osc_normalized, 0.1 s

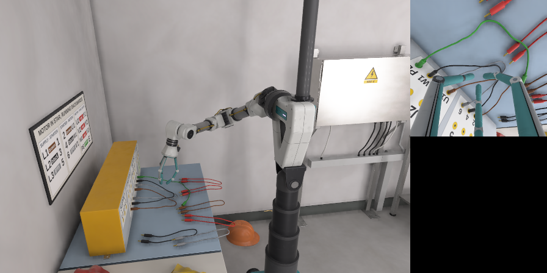R 569 -268 932, 27 14 -95, -46 89 -1, 25, tips 0 -19 199, 16 10 200, -17 10 200. Base. Camera 477 1030 1675, -10 -93 -36, -99 11 -3

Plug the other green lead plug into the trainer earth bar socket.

[-0.103, 0.103, -0.020, -0.057, 0.054, 0.128, 0.71, 0.000, 0.000, 0.000, 0.000, 0.000, 0.000, 0.000, 0.000, 0.000, 0.000, 0.000, 0.000]
